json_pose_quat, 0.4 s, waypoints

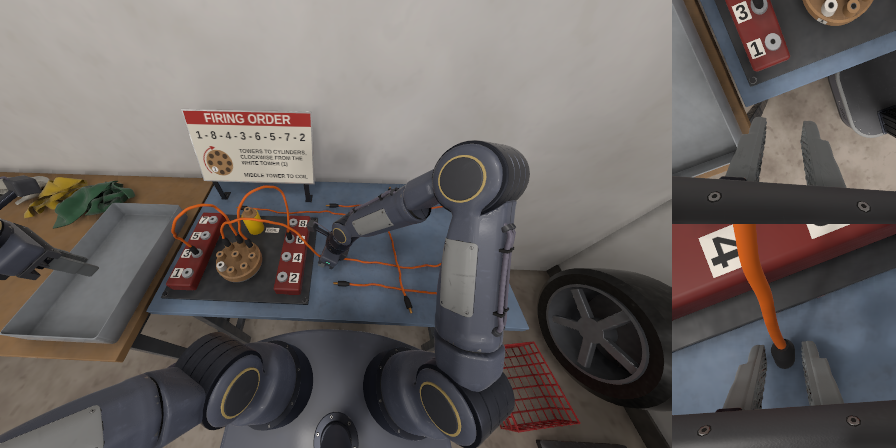R 401 62 35, 9 34 -94, 96 -27 0, 28. L 217 499 312, 18 -9 -98, -43 -90 0, 28. Base. Head 3 53. Camera 46 5 701, 60 3 -80, 5 -100 0
{"right": {"position": [0.401, 0.062, 0.035], "rotation": [0.107, -0.784, -0.596, -0.141], "gripper": 0.028}, "left": {"position": [0.217, 0.499, 0.312], "rotation": [0.022, 0.970, -0.220, 0.100], "gripper": 0.028}, "base": [0.000, 0.000, 0.000], "head": [0.049, 0.921]}

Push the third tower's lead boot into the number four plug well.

{"right": {"position": [0.400, 0.062, 0.035], "rotation": [0.110, -0.784, -0.593, -0.147], "gripper": 0.000}}
